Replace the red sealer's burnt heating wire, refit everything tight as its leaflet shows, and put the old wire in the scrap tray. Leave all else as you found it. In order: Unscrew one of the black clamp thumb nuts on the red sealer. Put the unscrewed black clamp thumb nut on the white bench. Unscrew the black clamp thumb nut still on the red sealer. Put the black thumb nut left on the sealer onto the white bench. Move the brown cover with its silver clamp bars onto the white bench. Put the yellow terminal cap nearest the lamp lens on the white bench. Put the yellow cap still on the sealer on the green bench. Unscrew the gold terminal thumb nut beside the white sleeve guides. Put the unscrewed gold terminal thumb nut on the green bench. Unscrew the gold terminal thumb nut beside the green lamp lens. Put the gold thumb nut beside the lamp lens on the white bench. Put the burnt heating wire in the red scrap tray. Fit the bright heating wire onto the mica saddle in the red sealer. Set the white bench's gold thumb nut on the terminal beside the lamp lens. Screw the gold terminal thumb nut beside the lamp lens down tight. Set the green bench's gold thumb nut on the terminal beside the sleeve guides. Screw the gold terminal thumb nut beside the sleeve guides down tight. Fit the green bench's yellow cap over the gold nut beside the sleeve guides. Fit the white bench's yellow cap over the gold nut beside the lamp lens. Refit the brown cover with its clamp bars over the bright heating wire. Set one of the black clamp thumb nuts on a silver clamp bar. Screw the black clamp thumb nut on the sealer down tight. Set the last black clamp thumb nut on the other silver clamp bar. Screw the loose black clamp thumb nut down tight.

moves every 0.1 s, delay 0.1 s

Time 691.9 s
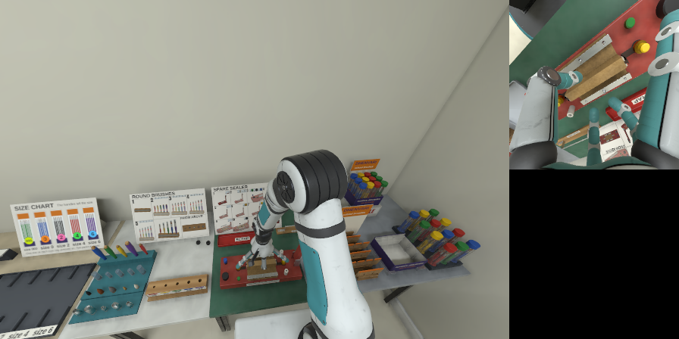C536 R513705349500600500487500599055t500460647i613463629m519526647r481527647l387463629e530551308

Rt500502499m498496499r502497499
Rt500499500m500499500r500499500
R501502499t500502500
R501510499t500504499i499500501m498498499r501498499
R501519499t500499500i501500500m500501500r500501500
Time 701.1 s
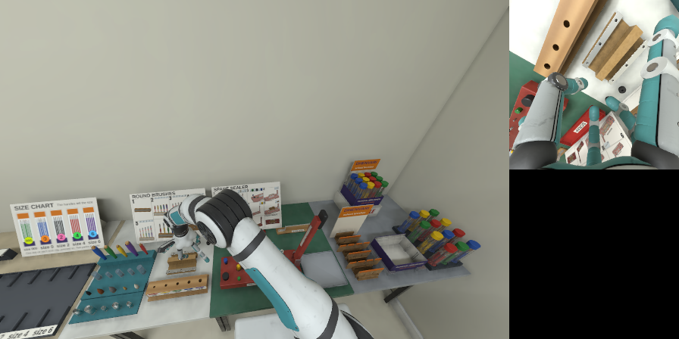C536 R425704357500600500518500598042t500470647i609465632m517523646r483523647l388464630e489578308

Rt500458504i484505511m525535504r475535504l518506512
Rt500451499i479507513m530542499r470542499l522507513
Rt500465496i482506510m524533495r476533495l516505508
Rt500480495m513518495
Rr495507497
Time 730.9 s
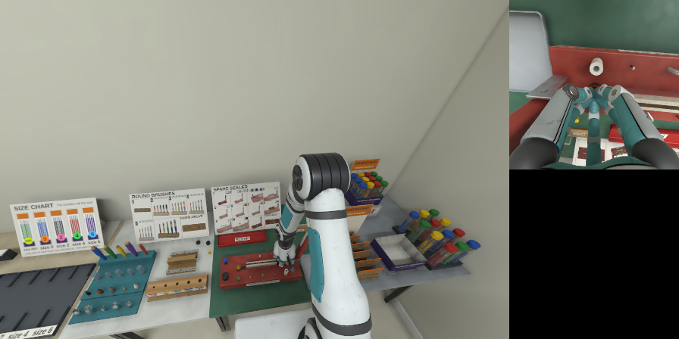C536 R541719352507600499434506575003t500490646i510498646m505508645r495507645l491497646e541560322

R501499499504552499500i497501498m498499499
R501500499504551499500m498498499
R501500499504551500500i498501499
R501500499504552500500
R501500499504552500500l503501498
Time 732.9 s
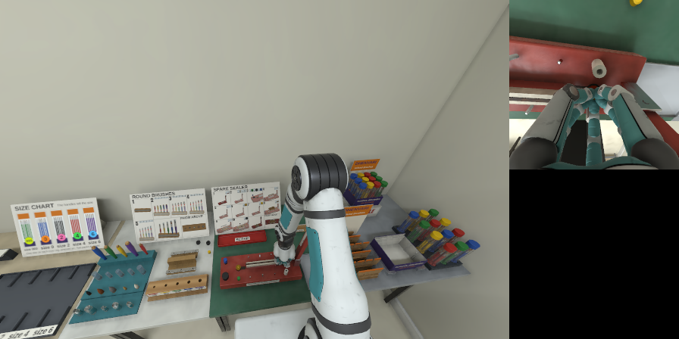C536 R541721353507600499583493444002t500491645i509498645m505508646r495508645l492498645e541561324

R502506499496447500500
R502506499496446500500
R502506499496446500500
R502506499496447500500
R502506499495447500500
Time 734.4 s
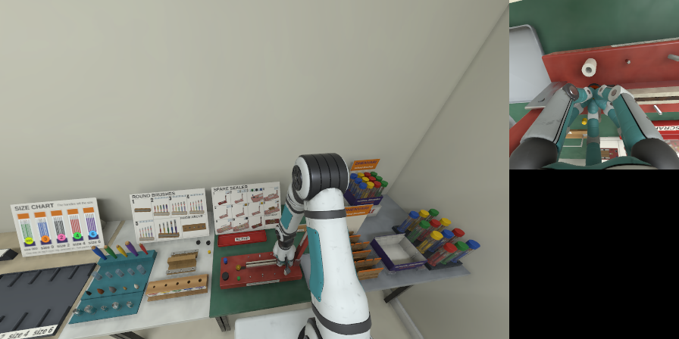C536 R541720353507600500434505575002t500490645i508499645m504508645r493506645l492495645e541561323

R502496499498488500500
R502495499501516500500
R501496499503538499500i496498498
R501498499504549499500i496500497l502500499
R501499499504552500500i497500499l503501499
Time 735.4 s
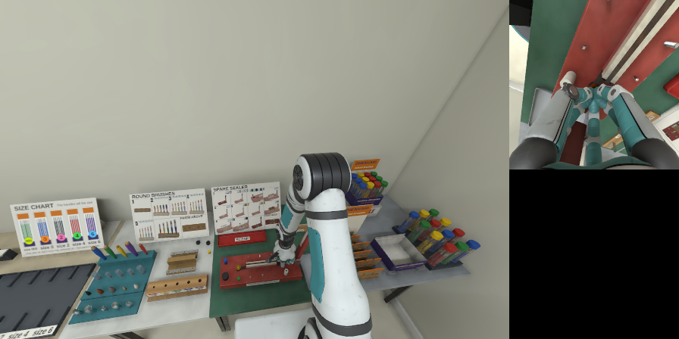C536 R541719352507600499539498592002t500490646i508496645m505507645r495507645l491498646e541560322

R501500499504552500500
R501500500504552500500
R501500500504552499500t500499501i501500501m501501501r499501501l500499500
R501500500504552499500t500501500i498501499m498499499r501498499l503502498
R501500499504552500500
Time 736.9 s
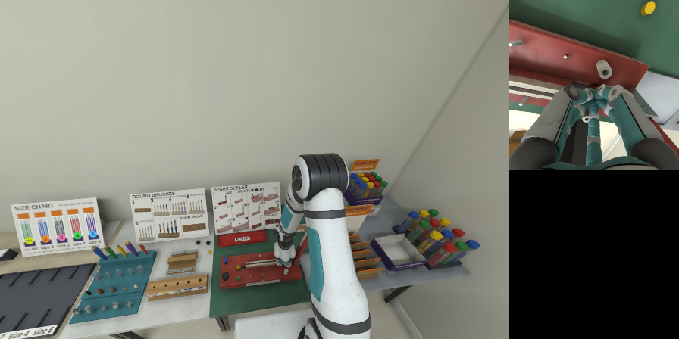C536 R541720353507600500590494458002t500491645i509498645m505509646r494507646l492498645e541561323

R502507499496447500500
R502507499496447500500
R502507500496447500500
R502507499496446500500
R502507499495446500500
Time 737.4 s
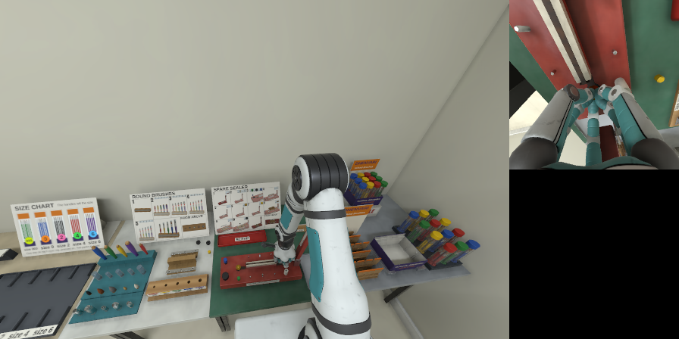C536 R541720353507600500586494550002t500492645i509498645m504509645r493507646l492497645e541561323

R502507499495447500500
R502507499496447500500
R502507499496447501500
R502506499495447501500
R502506499495447500500
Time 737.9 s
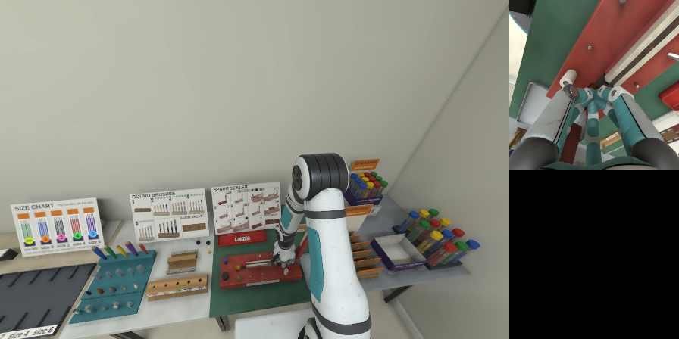C536 R541720353507600500508500600002t500491645i508499645m504508645r493506646l492495646e541561323

R502507499496446500500
R502507499496446500500
R502507499496447500500
R502507499497462500500
R502507499498483500500
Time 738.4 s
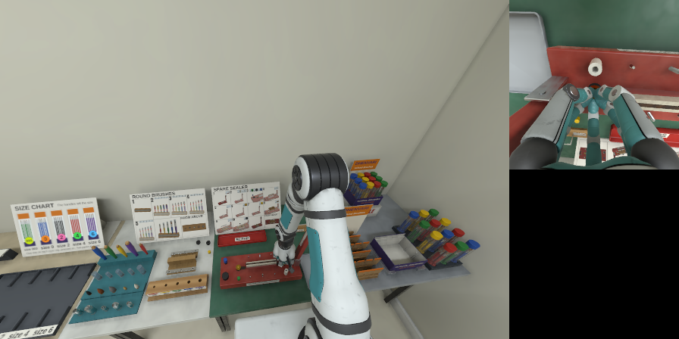C536 R541720353507600500424506565002t500490646i509499645m504508645r494506645l492495646e541561323

hold
hold
R502501499
R502496499500502500500
R501495499501520500500l504502498
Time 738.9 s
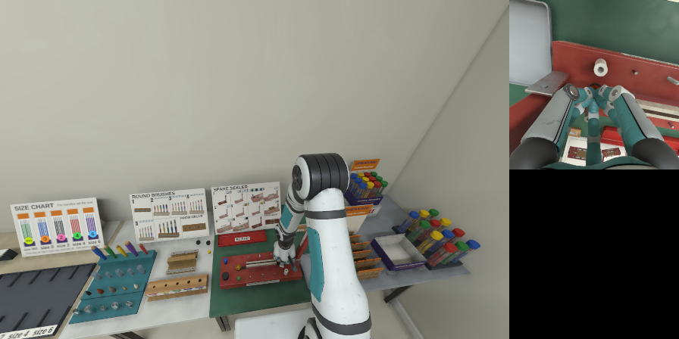C536 R541720353507600499420506560002t500490646i510499645m504508645r494506645l492496646e541560323

R501496499503540500500i495499498
R501498498504550500500
R501500499504552499500i497500499
R501500499504552499500
R501500499504551500500t500500501i501500501m501501501r499502501l498500501
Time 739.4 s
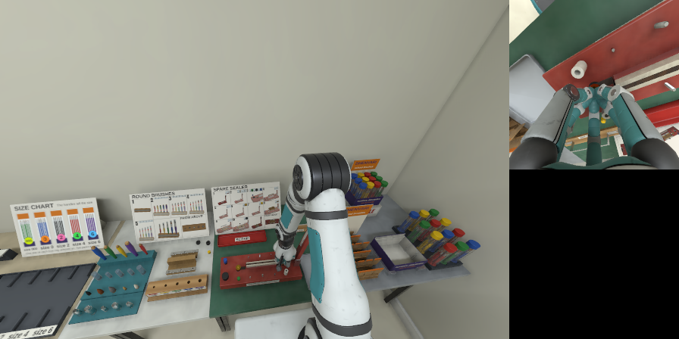C536 R541719353508600499485502599003t500490646i509497646m505508646r495507645l492497646e541560322

R501500499504551500500
R501500499504552500500r499501501
R501500500504552500500
R501499500504552500500
R501499499504552500500
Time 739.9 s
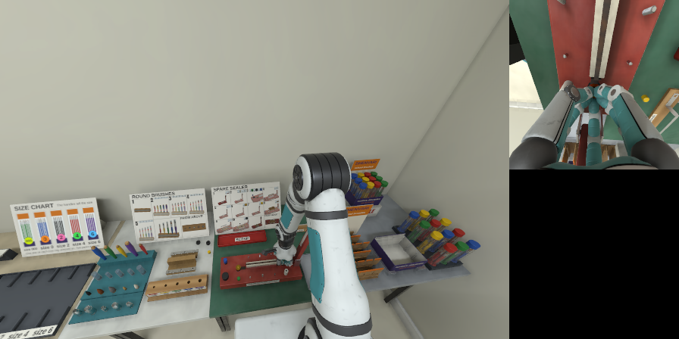C536 R542719353507600499572495569007t500489647i510496647m507510647r493509647l489497647e541560322

R501500499504552499500l501500499
R501500499503552499500
R500499499504551500500t500501499
R501499499504551500500
R501499499504552500500
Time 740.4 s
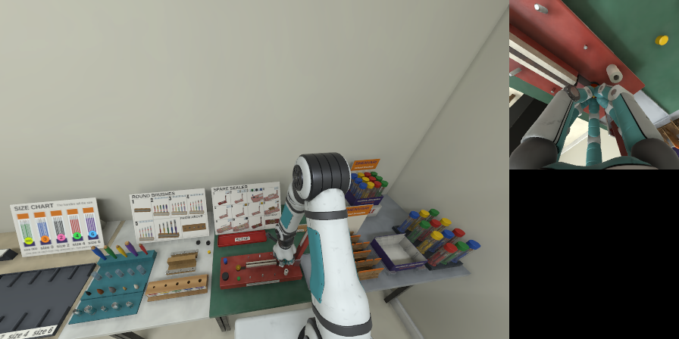C536 R541719352507600499598493480008t500488647i511497647m507510647r493510647l489496647e541560322

R501500500504552499500
R501502499503542499500
R500507499502522500500
R500509499500496500500
R501509499498469500500
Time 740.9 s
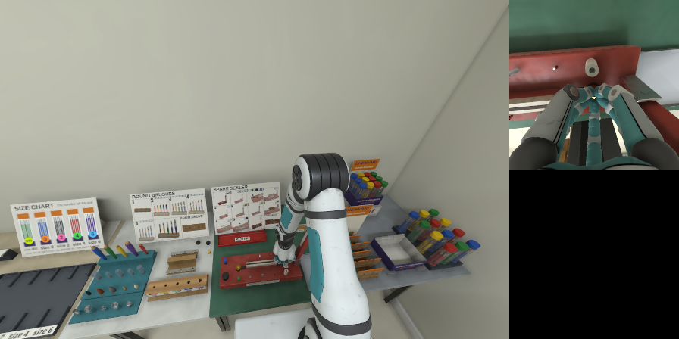C536 R541720353507600499564495423008t500489647i511497647m507510648r494510647l489497646e541560323

R501508499496452501500
R502508499495447501500r501498499
R502508499496447500500r501497499l502499500
R502508498496447500500i498498500
R502508498496446500500
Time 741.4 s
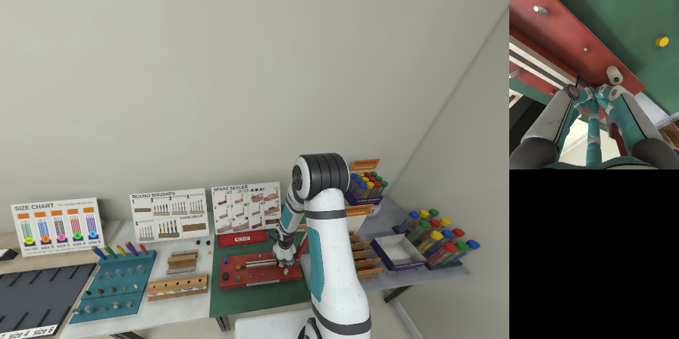C536 R541720353507600500600493499007t500490646i511498646m507511648r493509647l489497646e541560323

R502508498496446500500r501499499
R502508498496447500500r502499499
R502508498495447500500i498497500l503499500
R503508498495447499500r503499499
R503508498496447499500
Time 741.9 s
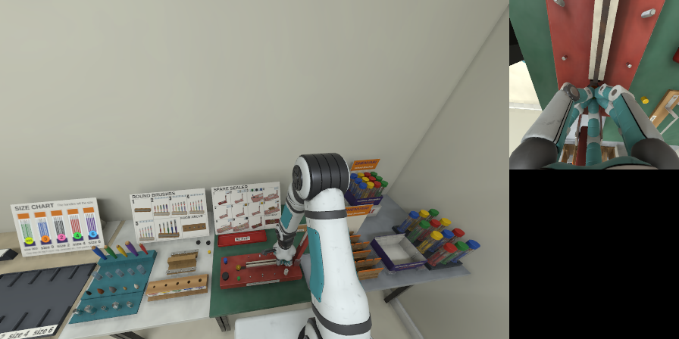C536 R541720353506600499558497582007t500490646i511498646m507511648r492509647l489496647e541560323

R503508498496447500500i498497500r502500499l503500499
R503508499496447500500t500499501r501500500
R502508499496446500500i499495501r501500500
R502507499496446500500m499497499l501502499
R502507499496447500500
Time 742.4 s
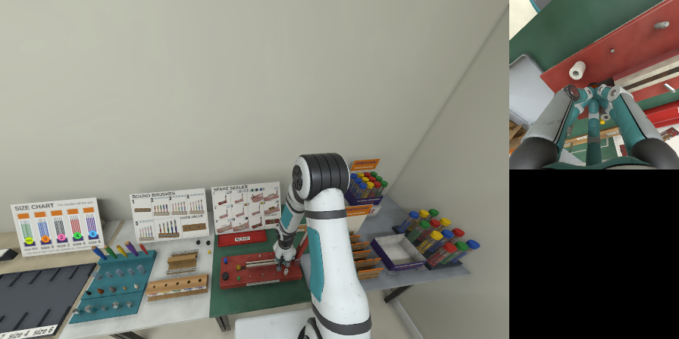C536 R541720353506600500466503594006t500490646i509497646m507511647r493508646l491495647e541560323

R502507499496449500500l501503499
R503503499497466500500i500496501m499496498l501504499
R503498499499488499500i501496501
R502497498501515499500m500495498r502501501l500503500
R501497498502538499500r501500500l500501500
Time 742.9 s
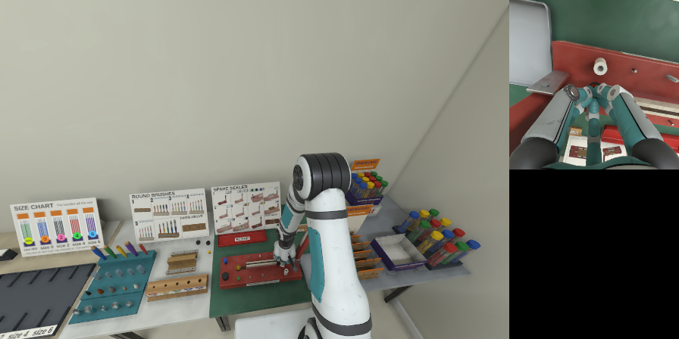C536 R541719353507600499422506563008t500488647i510494647m507511648r493509647l490496647e541560322

R501498498503549499500t500501499i499501500m498494497
R501499499504552499500i499502499m497495497
R501499500504552500500i499503499m498500499
R501499500504552500500m499501500
R501500499504552499500
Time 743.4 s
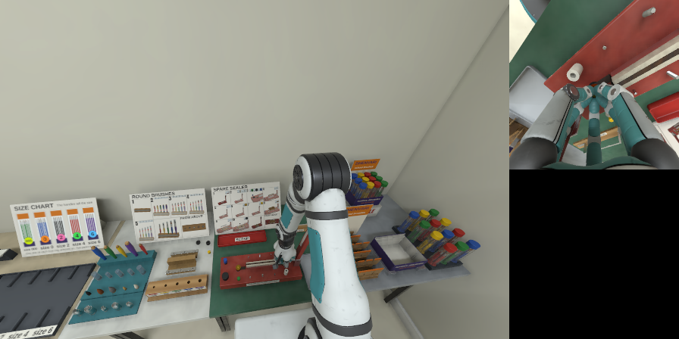C536 R541719353507600499502501600008t500488647i512495648m507508647r493510648l489496647e541559322

R501500499504552499500l501500499
R501500499504552500500
R501499499504552500500
R501499499504551500500
R500500499504551499500
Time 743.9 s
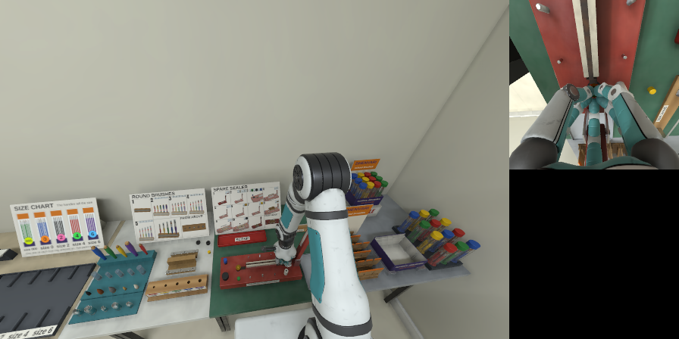C536 R541719352507600499583494555008t500488647i512496648m507509647r493510648l489496647e541559322

R501500499504552499500
R501499500504552500500
R501499500504552500500
R501500499504552500500
R501500499504551500500
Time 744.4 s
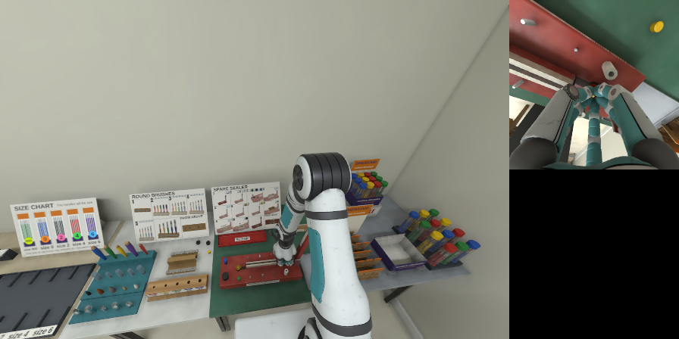C536 R541719353507600499593493463008t500488647i512496648m507509647r493510648l489496647e541559322

R501501499503544499500
R500506499501524500500
R500509499500499500500
R501508500499472500500r500498499
R501508500497453500500i496501498
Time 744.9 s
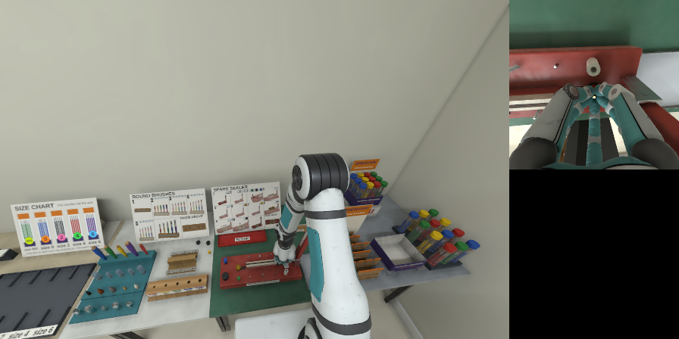C536 R541720353507600499570494429007t500488647i513496648m508509647r494510647l491496646e541560323

R501508500496447501500i496501498r500498500l499501501
R501507500496447501500
R501507499496447501500i495500498
R501508499496446500500r501497499
R501508499496446500500m499498499r502497499
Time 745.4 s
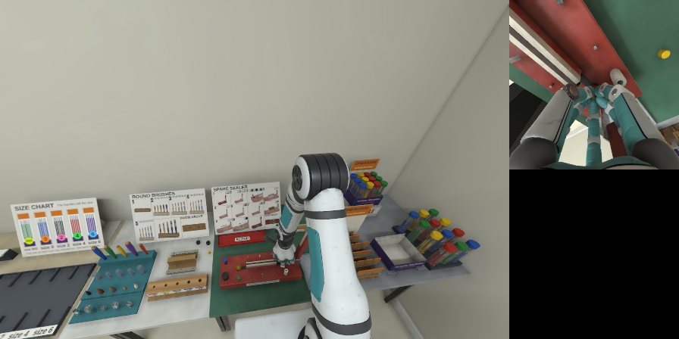C536 R541720353507600499598493516007t500488647i512497648m506510647r493509647l490496646e541560323

R502508498496447501500i494500498
R502508498496447501500i494500498l500502502
R502508498496447501500i494501497m500498500l500502501
R502508498496447500500i493501497r503498499l500503501
R502508498496447500500r503497498
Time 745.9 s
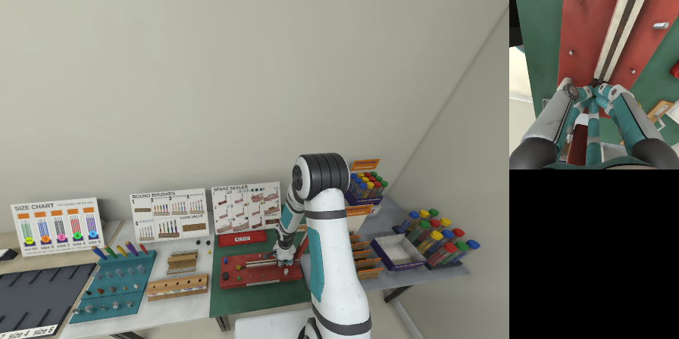C536 R541720353507600500543497590007t500488647i512496648m506509647r493509647l490495647e541560323

R502508498495447500500i493500496r504498498
R503508498495446499500i492498496m500498499
R503508498496446499500i492497495m500498499l499505500
R502508499496446499500i490497495
R502508499496448500500l498505500
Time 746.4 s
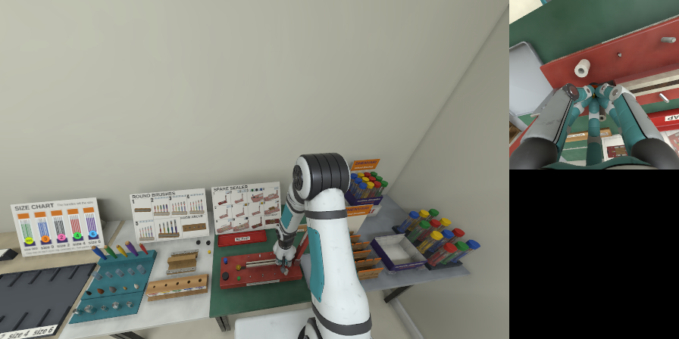C536 R541720353506600500450503587008t500487648i513498648m507510648r494508646l491495647e541560323

R503508499497464500500i489497495l498505500
Ri488497494
R502508499499496499500i487497494m500498499l498505500
Ri486497494
Rm500498499r502499500l498506500
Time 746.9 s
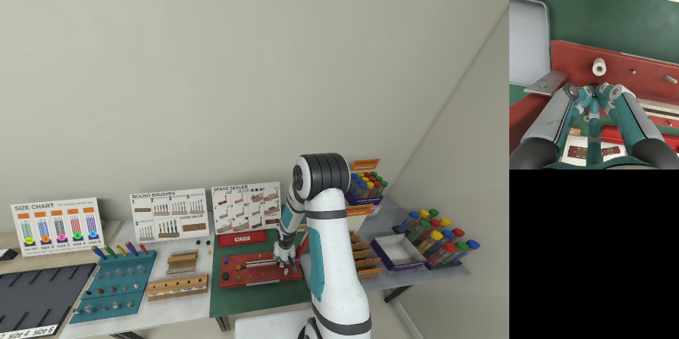C536 R541720353506600499420505560006t500487647i513497648m506509647r495508646l491496646e541560323

R503507499i485497493
R503503499t500503499m500497499r501499500
R503498499500500499500i484497493l498506500
R502497499501516499500i484499492l500502500
R502497500503536498500t500501500m499496498r501500500l501498500
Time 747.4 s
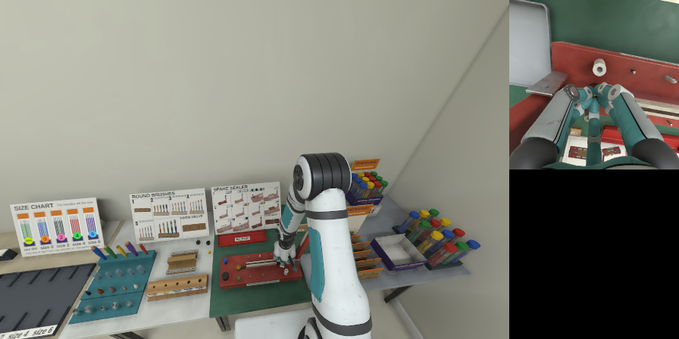C536 R541719352506600499422505563007t500489647i512495648m507510648r494509647l488499647e542560322

R502498500504548498500i490501494m498496497r500500499
R502499499504551499500i498501499m496496497r499500500
R501499499504552500500t500501499i500502499m498499499l501499499
R501499500504552500500i500502499
R501500499504552500500i499501499l502500499
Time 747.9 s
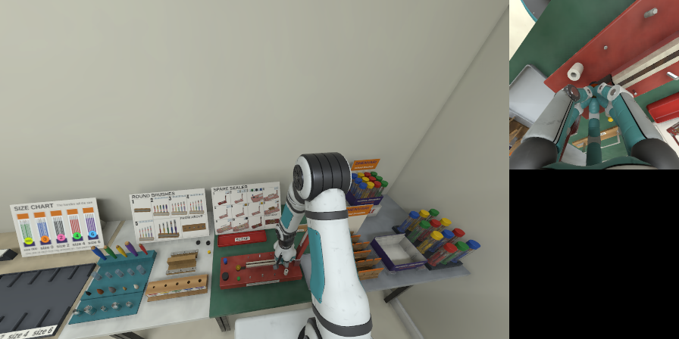C536 R541719352507600499500501600007t500488647i511496647m508509647r494509647l488497647e541559321

R501500499504552500500m499499499
R500500499503551500500
R500499499503551499500
R501499499504552499500
R501499500504552500500
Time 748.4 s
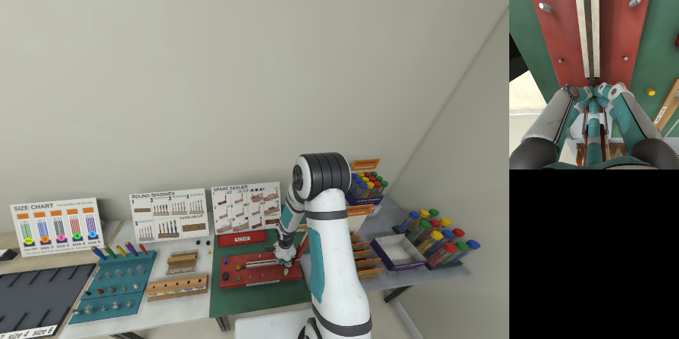C536 R541719352508600499582494557008t500488647i512496647m508509647r493509647l488497647e541559322

R501500499504552500500
R501500499504552499500
R501500499504552499500
R501499499504551500500
R501499499504551500500
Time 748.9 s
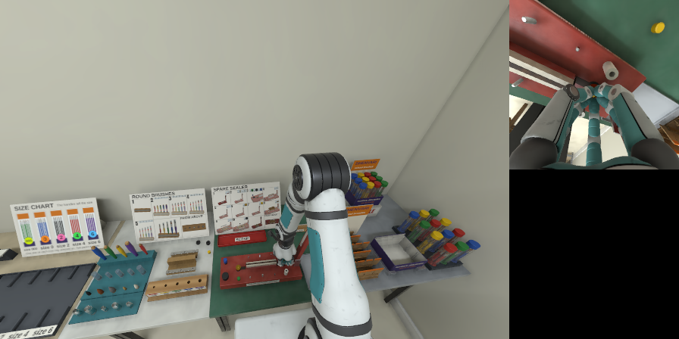C536 R542719352508600499593493465008t500488647i512496647m508509647r493509647l488497647e541559322

R501501499503546499500
R500506500502527500500
R500509500500502500500
R501508499498474500500
R502508499497454500500
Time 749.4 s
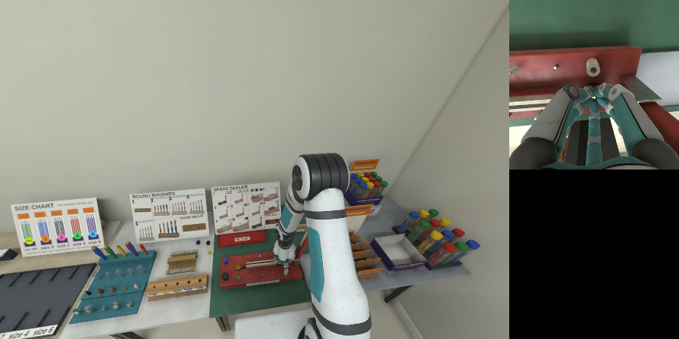C536 R541720353507600499569494428008t500488647i512497647m508510647r494510647l489497646e541560323

R502507499496447501500i497500499
R501507499496446501500r501499500
R501507498496447500500i496499500l501500501
R502507498496447500500
R502507498495447500500i496498500r503500499
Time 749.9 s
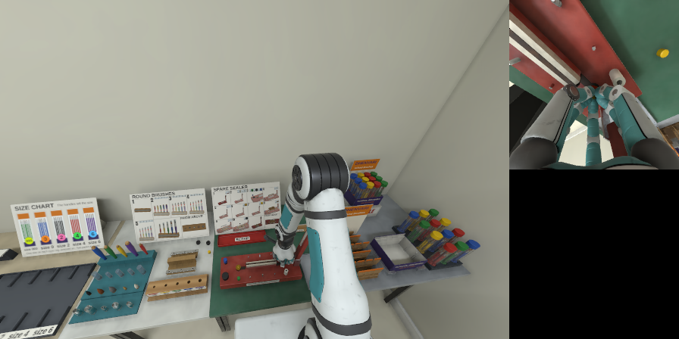C536 R541720353507600500599493514008t500488647i511499646m507511647r492508647l490496646e541560323

R502507498495447500500i497497500
R502508498496447500500i497496500r504500499
R503508498496447500500
R503507498495446500500i498496500r502500499l500502500
R503507498495446500500r501500499l500503500
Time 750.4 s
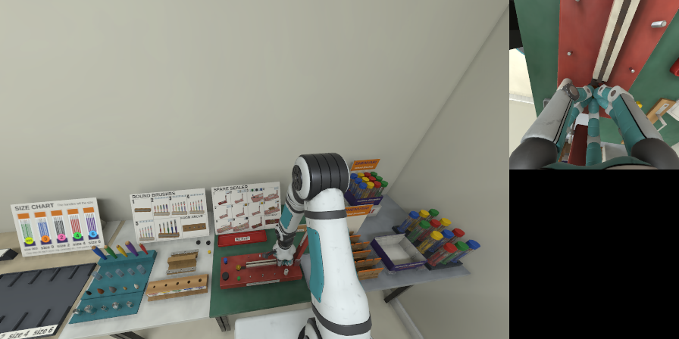C536 R541720353507600500545497589008t500487648i509498646m507511647r493508647l490495647e541560323

R503507498496447500500i499496501
R503507499496447500500i499495501r501500500
R502507499496447500500i500495501l499502500
R502507499496447500500
R502507499496447500500i501494501
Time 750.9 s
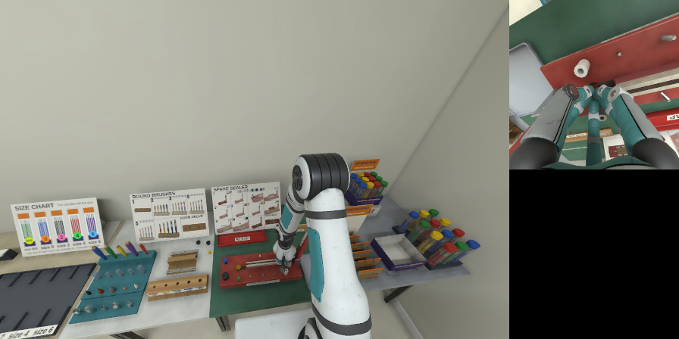C536 R541720353507600500452503588008t500487648i509498646m507511647r493508646l490495647e541560323

R502507498496462500500
R503507498498483500500i500494502m499497499r502501501l500503500
R502503498i500494502m501496499r502502501
R502498497i500493502m501495499l499504500
R502497498m501495498r502502501l500502500
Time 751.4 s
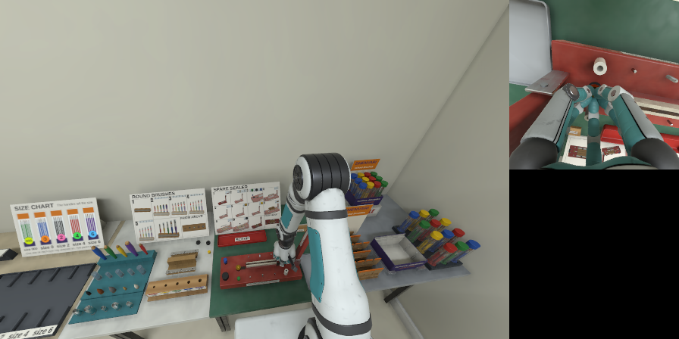C536 R541719353506600499420505560008t500487648i510498647m506511648r494508647l489496647e541560322

Ri500496501m499495498r501500500
R501498499i500501499m498498498r500499499l501500499
R501498499500499500500i500502499m497498498
R501499499
Rm498499499
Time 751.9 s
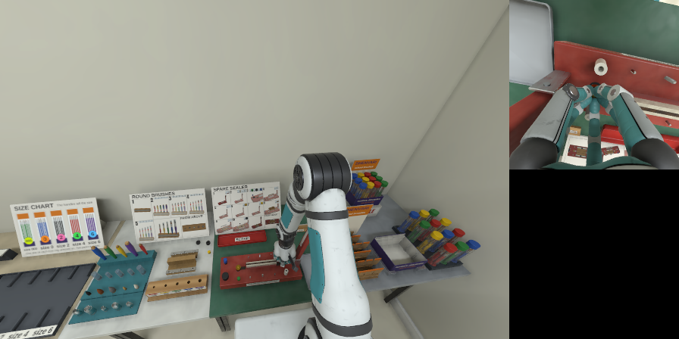C536 R541719352507600499419506559009t500487648i510496647m508509647r494510647l489496647e541559321

Rt500501499i501500500m499500499r499500500
R501500499501505499500t500498499i504499500m501502499r498502500l497499500
R500499499502513497500t500494499i507498500m503505499r496505500l494498500
R500499499503518496500t500492500i510497500m505507500r494507500l491497500
R500500499503519496500t500493500r495506500
R500500499503518497500m505507501
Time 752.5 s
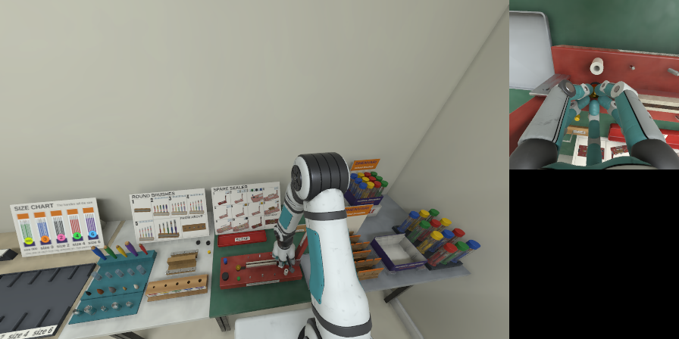C536 R541719352510599500430507571018t500482647i516495647m509513646r490514647l484495647e540559321

R500500499503518497500m504505501
R500500499504519496500m501501500
R500500499504519496500
R500503499503513498500
R501507499
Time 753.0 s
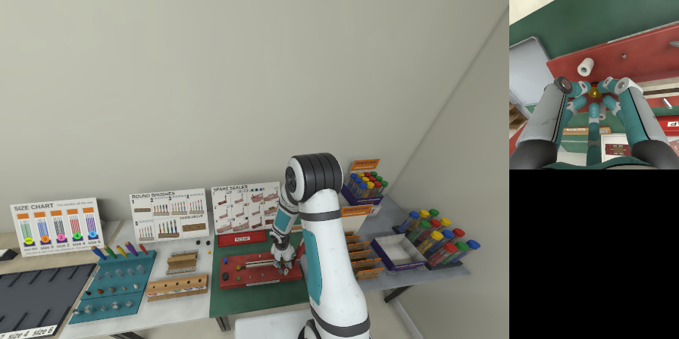C536 R541719352517598502458506591029t500478647i521493647m513519647r487517647l479493647e536560321

R501508499
R501506500
R501504500
hold
hold
